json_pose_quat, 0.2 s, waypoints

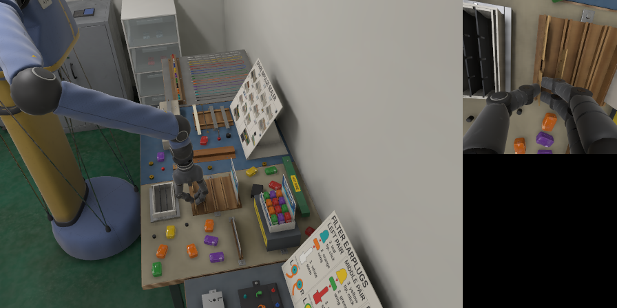R 705 -550 49, 7 1 -100, 97 23 7, 0, tips 0 -9 176, 15 9 177, -15 9 177. Base. Camera 889 -1562 1188, -2 74 -67, 100 0 -3
{"arm": {"position": [0.705, -0.550, 0.049], "rotation": [0.022, 0.619, 0.784, 0.027], "gripper": 0.000, "thumb": [0.000, -0.009, 0.176], "index": [0.015, 0.009, 0.177], "middle": [-0.015, 0.009, 0.177]}, "base": [0.000, 0.000, 0.000]}

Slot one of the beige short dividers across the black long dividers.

{"arm": {"position": [0.692, -0.552, 0.066], "rotation": [0.018, 0.534, 0.845, 0.025], "thumb": [0.000, 0.015, 0.162], "index": [0.015, -0.008, 0.169], "middle": [-0.015, -0.009, 0.168]}}
